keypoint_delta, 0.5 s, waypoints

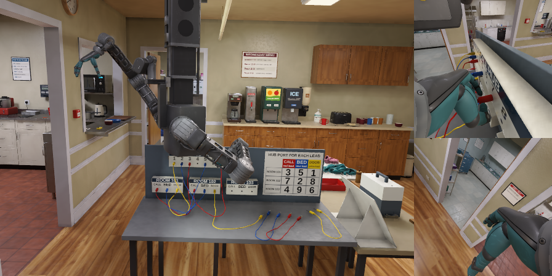R -669 2 1760, 0 100 0, -94 0 -35, 96, tips 15 -12 123, 21 106 124, 4 106 125, -13 107 122. L 103 552 1885, -1 87 50, 100 0 3, 10, tips 17 -29 106, 17 -66 108, 6 -43 73, -10 -42 63. Base. Camera 812, 0 19 98, 100 -3 0

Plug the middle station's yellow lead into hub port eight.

R500500500 L517472446508501499499501501t501503500i500497499m500499501r500501502 B500500500
